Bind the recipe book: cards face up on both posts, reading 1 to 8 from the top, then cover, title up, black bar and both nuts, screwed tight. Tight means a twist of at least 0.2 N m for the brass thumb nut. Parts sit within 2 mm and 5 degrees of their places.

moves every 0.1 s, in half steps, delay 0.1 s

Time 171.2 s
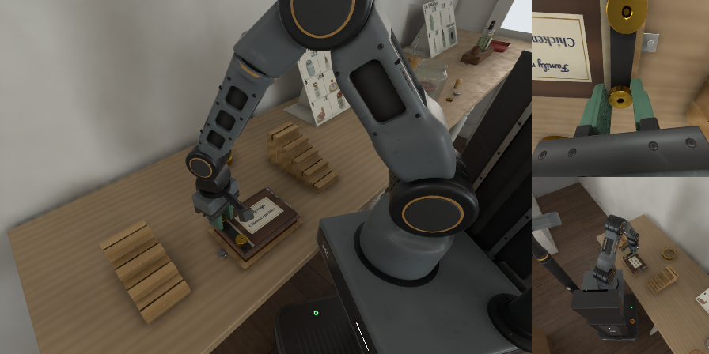C542 R475630361500600500444500417026e520511346

hold
R501500502500546500500
R501502502500592500500
R499502503502610499500
R499502503502612499500
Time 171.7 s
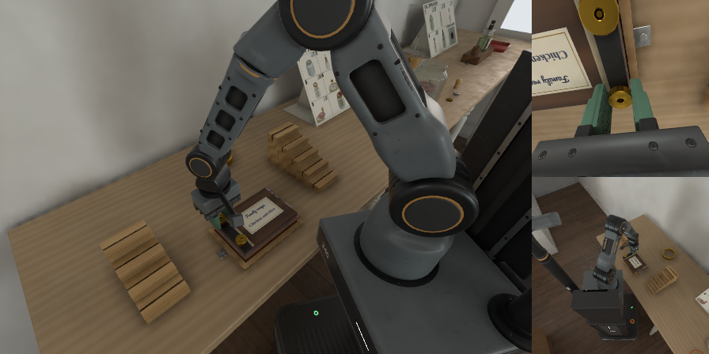C542 R475630361501600500409500458026e520511346

R501502502502612499500
R501502502502614499500
R502502503503614501500
R502502503503612501500
R502502503500612500500
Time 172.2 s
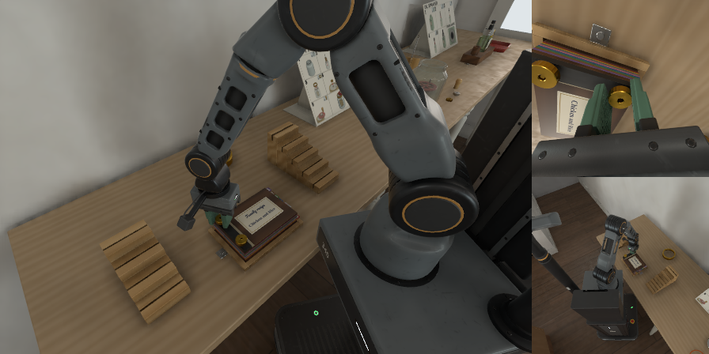C542 R474631361500600500412500548026e520511346

R501502502500612500500
R501502502502612499500
R501502502502612499500
R501502502500612500500
R501502502500612500500
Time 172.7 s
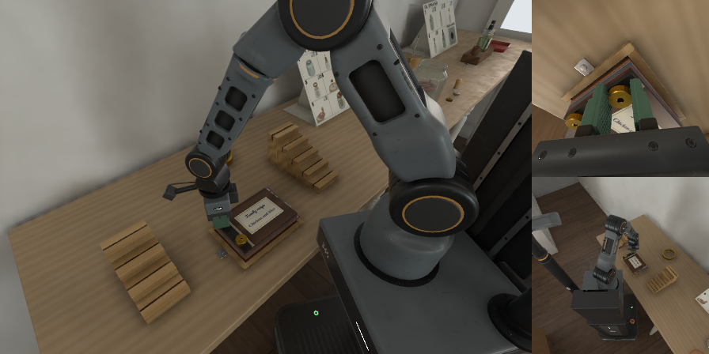C542 R474631361501600500498500600025e520512346

R501502502502610499500
R501502502502614499500
R501502502503612501500
R501502502503610501500
R501502502500612500500
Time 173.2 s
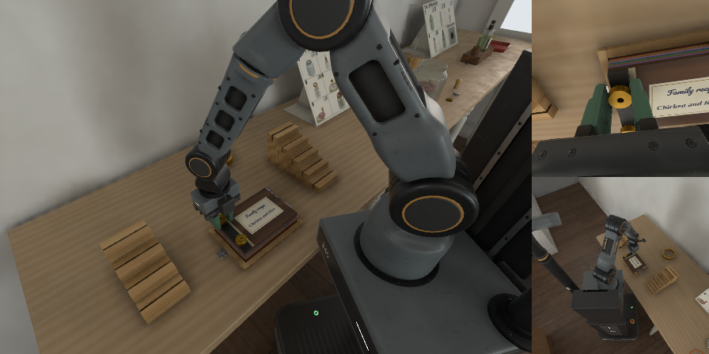C542 R474631361500600500585500552025e520511346

R501502502500612500500
R501502502502610499500
R501502502502610499500
R501502502502610499500
R501502502500610500500
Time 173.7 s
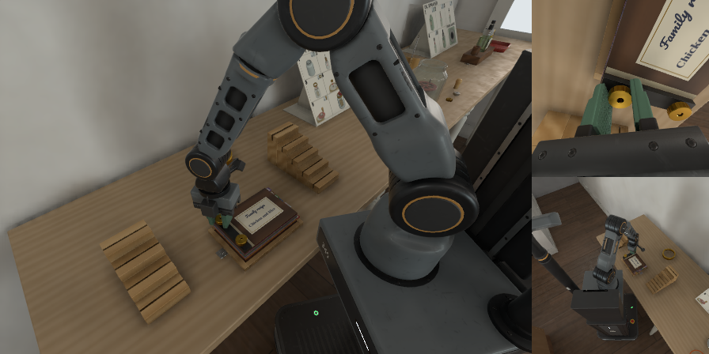C542 R474631361501600500588500453025e520512346

R501502502501612502500
R501502502503612501510
R501502502502608499500
R501502502502598499500
R501502502500562500500
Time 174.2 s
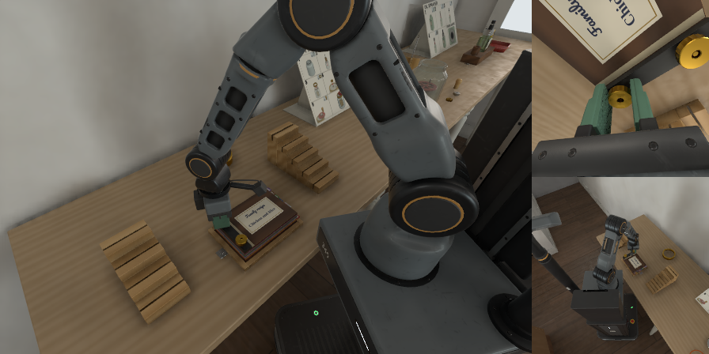C542 R474631361501600500505500400025e520512346

R501500502500522500500
R500500500
hold
hold
hold
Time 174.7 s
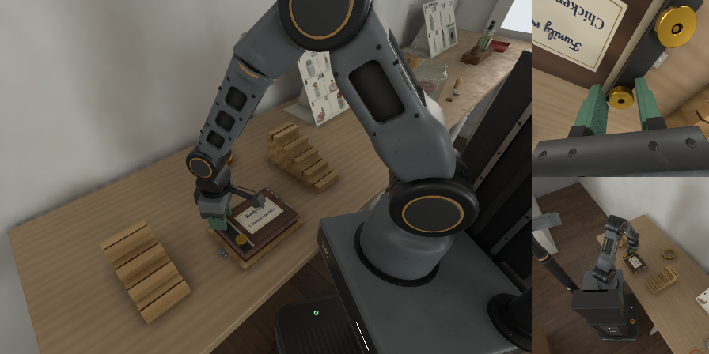C542 R475631362501600500487500401035e520512346

R500500500500454500500
R500500500500406500500
R500500500500388500500
R500498500500388500500
R500498500499390498500
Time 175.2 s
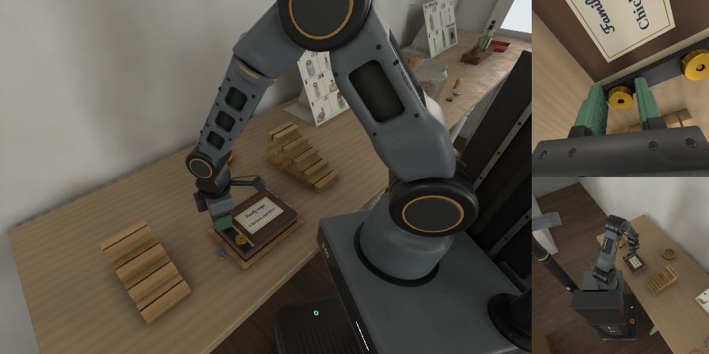C542 R475631362500600501559500419035e520512346

R500500500499392498500
R500500500498388501500
R500500500498390501500
R501500502499390498500
R500500500499390498500
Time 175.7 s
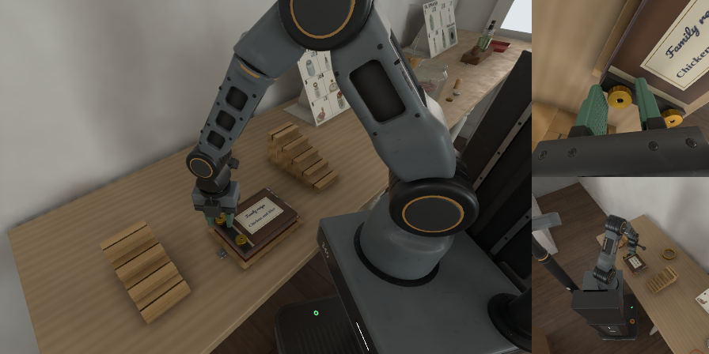C542 R475631362501600500598499519035e520512346

R500500500500388500500
R500500500498388501500
R500500500499390498500
R500500500499390498500
R500500500500390500500
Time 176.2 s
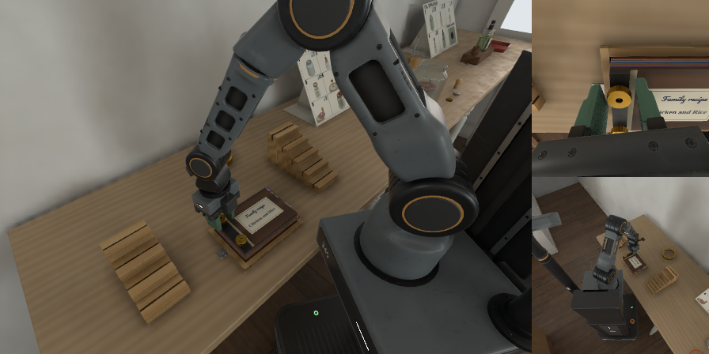C542 R475631362501600500542500591035e520512346

R500500500500390500500
R500500500499388498500
R500500500499388498500
R500500500498390501500
R500498500498390501500
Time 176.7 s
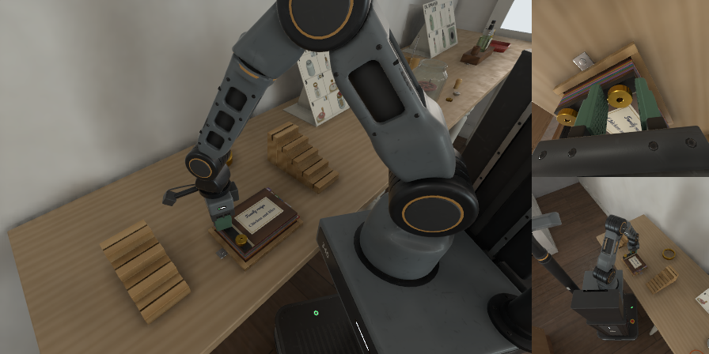C542 R475631362501600500443500582035e520512346

R500498500500388500500
R500500500500388500500
R500500500499392498500
R500500500499390498500
R500500500500390500500
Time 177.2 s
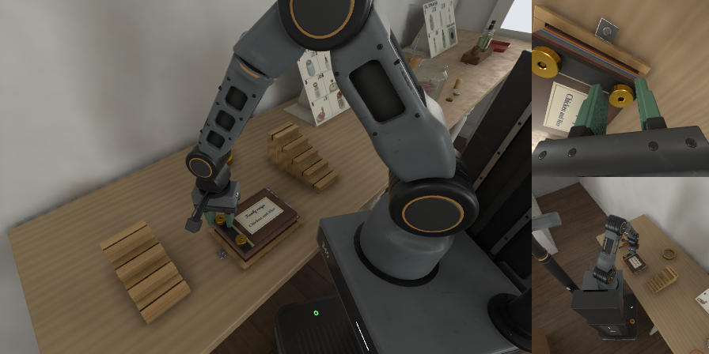C542 R475631362501600500400501492035e520511346

R500500500498390501464
R500500500498390501500
R498500501500396500500
R500500500500436500500
hold
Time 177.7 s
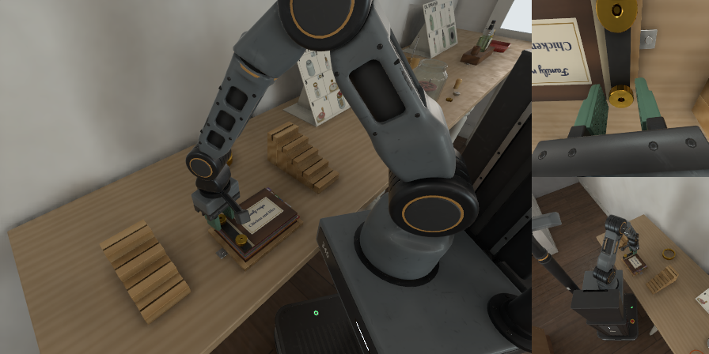C542 R475631361500600500445500417026e520511346

hold
R501500502500500500500
hold
hold
R501500502500548500500
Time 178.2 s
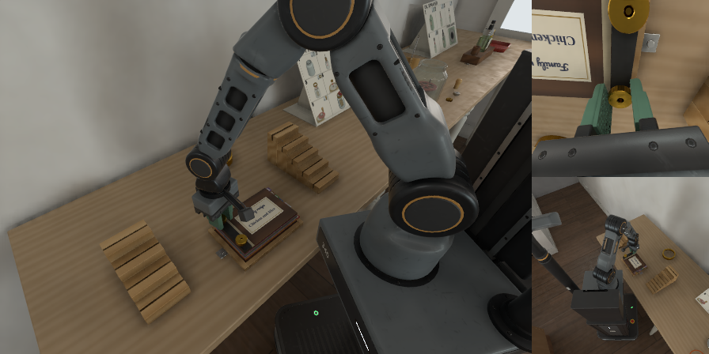C542 R475631361500600500445500416025e520511346

R500500500500594500500
R500500500502610499500
R501500502502612499500
R501500502502610499500
R501500502502610499500
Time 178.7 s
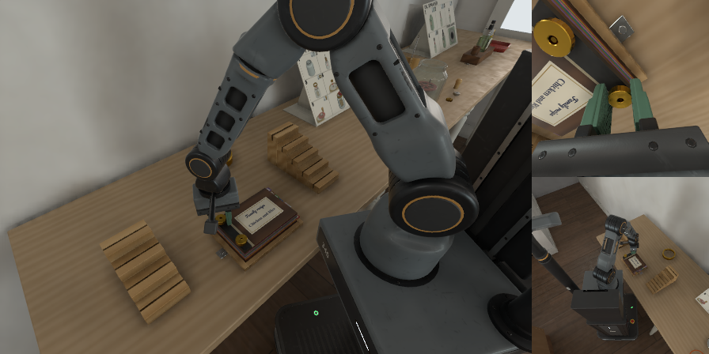C542 R474631361500600500400500508025e520512346

R501500502502610499500
R501500502502612499500
R501500502500610500500
R501500502501612502500
R501500502503610501500
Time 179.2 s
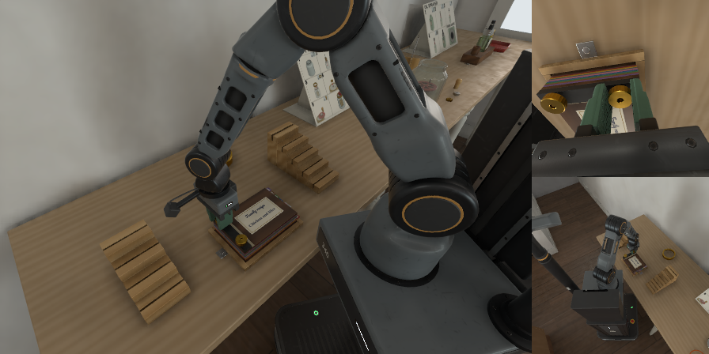C542 R474631361500600500457500590025e520512346

R501500502502610499500
R501500502502610499500
R501500502500612500500
R501500502500610500500
R501500502503612501500
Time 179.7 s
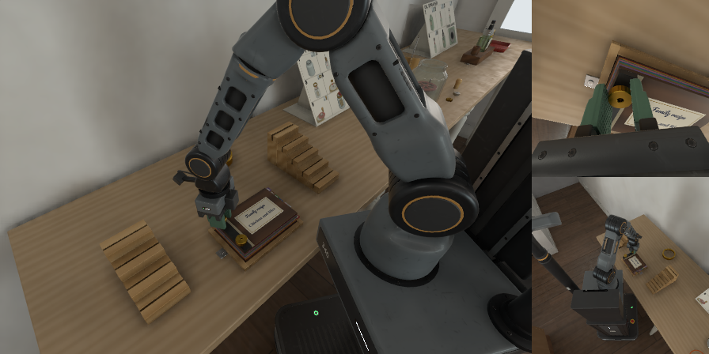C542 R474631361501600500547500588025e520512346

R501500502503612501500
R500500500502610499500
R500500500500610500500
R500500500500612500500
R501500502502612499500
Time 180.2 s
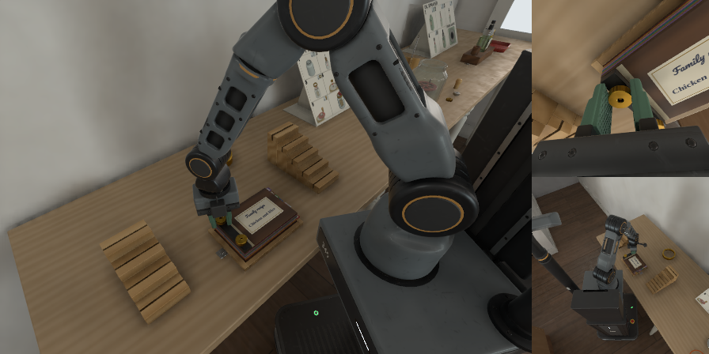C542 R474631361500600500600500503025e520512346

R501500502502610499500
R501500502502612499500
R500500500503610501500
R500500500503610501500
R500500500501610502510
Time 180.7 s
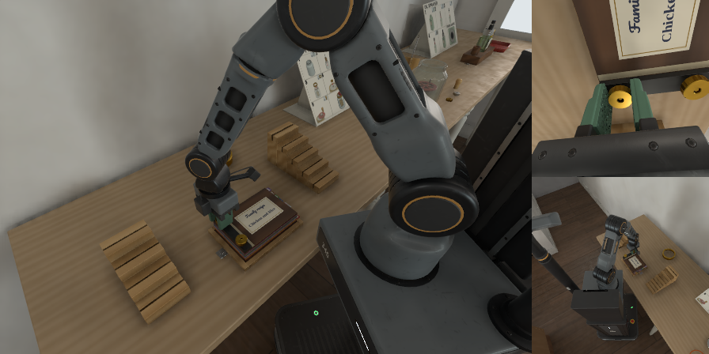C542 R475631361501600500554500416025e519512346

R500500500501610502500
R500500500503602501500
R501500502502562499500
R500500500500522500500
hold
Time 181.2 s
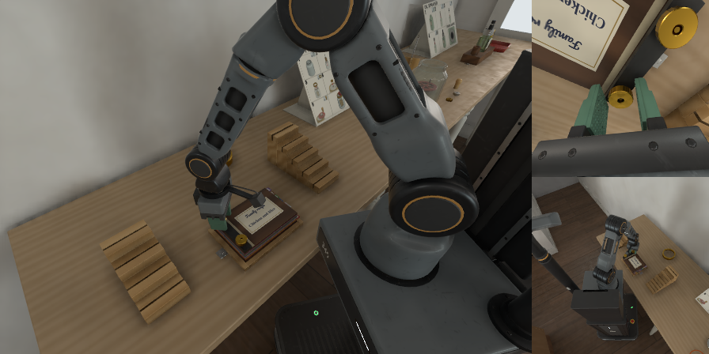C542 R475631362501600500487500401035e519512346

R500500500
hold
hold
R500500500500454500500
R500500500500406500500
R500500500500390500500
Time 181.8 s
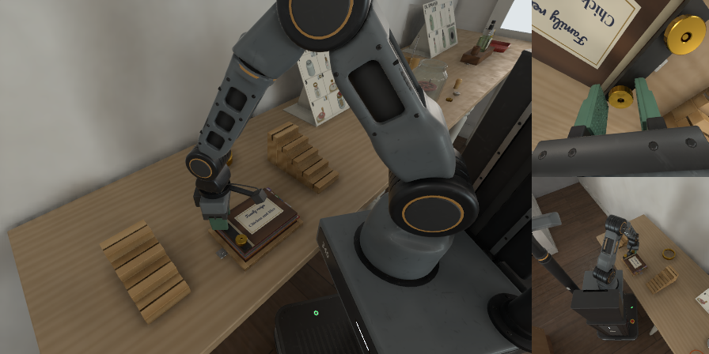C542 R475631362500600500531500405035e519512346

R500500500499390498500
R500500500499388498500
R500500500498390501500
R500500500498388501500
R500500500499388498500
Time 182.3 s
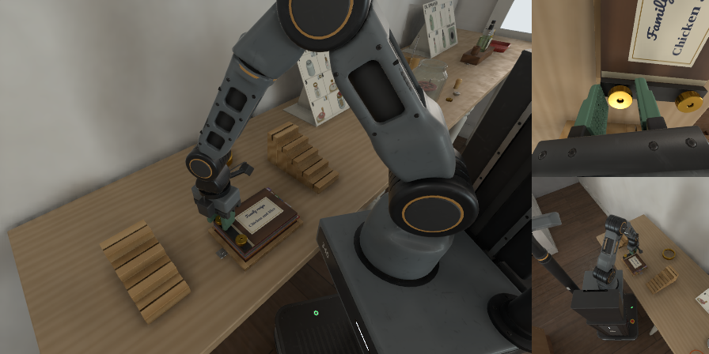C542 R475631362500600500595500468035e520512346

R500500500499390498500
R500500500500388500500
R500500500500390500500
R500500500499388498500
R500500500499390498500
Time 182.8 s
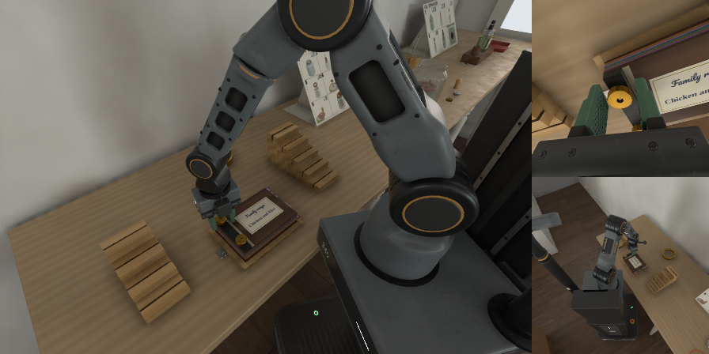C542 R475631361501600500568499573035e519512346

R500500500497390499500
R500498500498390501500
R498500501500392500500
R500500500500390500500
R500500500499390498500
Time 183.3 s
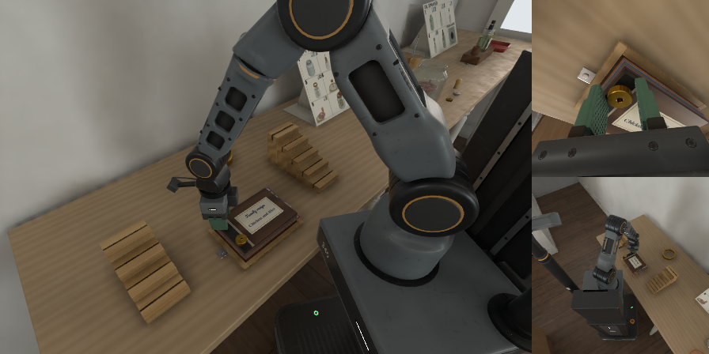C542 R474631361500600500481500598035e519512346

R500500500499390498500
R500500500500388500500
R500500500498390501500
R500500500498390501500
R500500500500390500500
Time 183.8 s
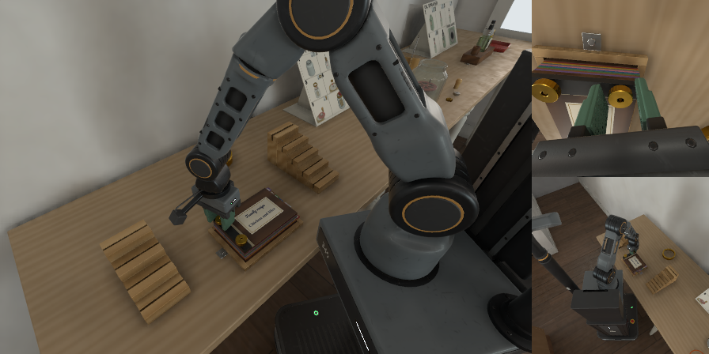C542 R474631362500600500406500534035e519512346

R500500500500388500500
R500500500499388498500
R501500502499390498465
R500500500500390500500
R500498500498396501500
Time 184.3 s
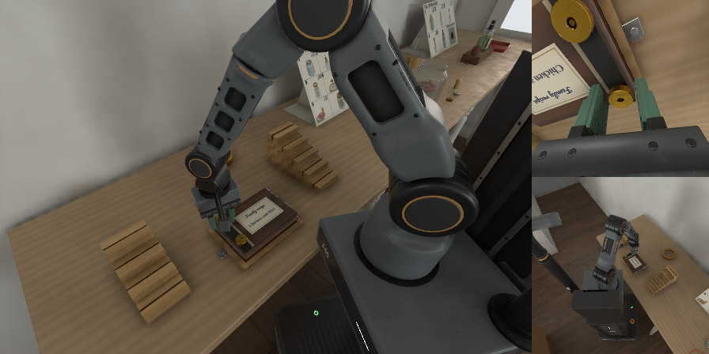C542 R475631362501600500430501429035e519512346

R500500500500436500500
R500500500500476500500
hold
hold
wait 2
R500500500500548500500
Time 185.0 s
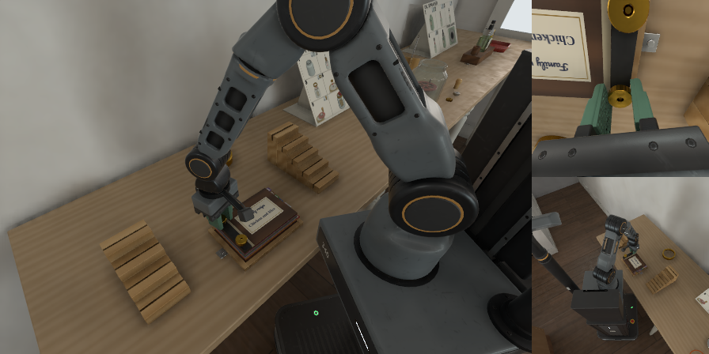C542 R474631361500600500441501419026e520512346

R500500500500594500500
R500500500500608500500
R500500500502610499500
R500500500502612499500
R500500500503612501500
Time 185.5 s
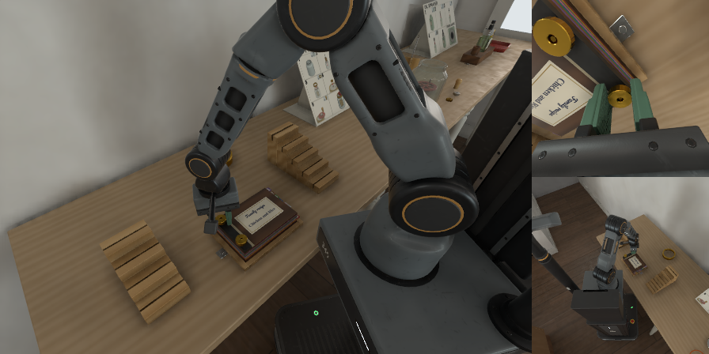C542 R474631362501600500400501498026e519512346

R500500500501610502500
R500500500500610500500
R500500500500612500500
R500500500500610500500
R498500501500610500500
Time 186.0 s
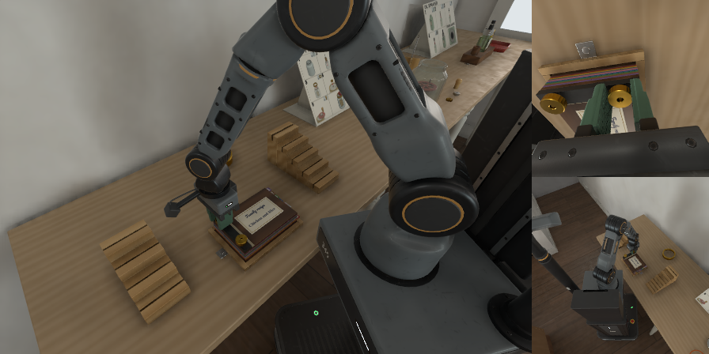C542 R475631361501600500448500585026e519512346

R498500501503610501500
R498500501503610501500
R498500501501610502500
R498500501500610500500
R498500501500610500500
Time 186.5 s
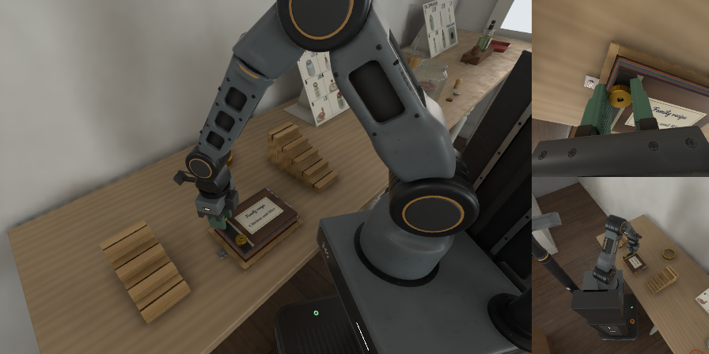C542 R475631361501600500547500588026e519512346

R498500501503610501500
R498500501503610501500
R498500501501610502500
R498500501500612500500
R498500501500610500500
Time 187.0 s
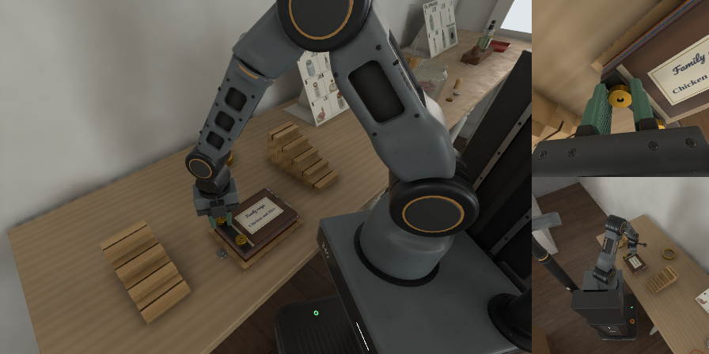C542 R474631361501600500600499504025e519512346

R498500501503610501500
R498500501503612501500
R498500501501612502500
R501500502501610502500
R501500502501612502510
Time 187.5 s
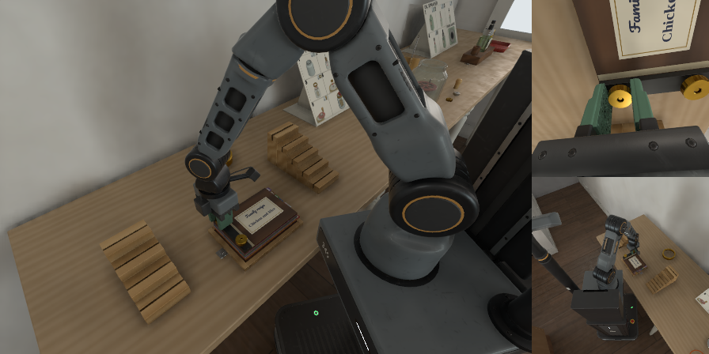C542 R474631361501600500554500416025e519512346

R501500502503610501509
R500500500502602499500
R500500500500562500500
R500500500500522500500
hold
